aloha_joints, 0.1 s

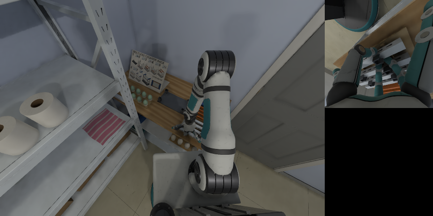R joints 3 48 127 -33 9 66, 404 -41 38, -6 -8 -99, 81 -59 0, 25, tips 0 -20 147, 113 -37 129, 12 16 147, -13 17 147, -113 -36 129. Torso joints 857. Base. Camera 14 182 952, 57 -4 -82, -6 -100 0
[0.060, 0.844, 2.223, -0.581, 0.155, 1.150, 0.16, 0.000, -0.020, 0.147, 0.113, -0.037, 0.129, 0.012, 0.016, 0.147, -0.013, 0.017, 0.147, -0.113, -0.036, 0.129, 0.857, 0.000, 0.000, 0.000]

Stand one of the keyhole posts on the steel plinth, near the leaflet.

[0.060, 0.843, 2.223, -0.576, 0.157, 1.145, 0.04, 0.000, -0.016, 0.147, 0.113, -0.037, 0.129, 0.010, 0.013, 0.147, -0.009, 0.012, 0.147, -0.113, -0.036, 0.129, 0.857, 0.000, 0.000, 0.000]
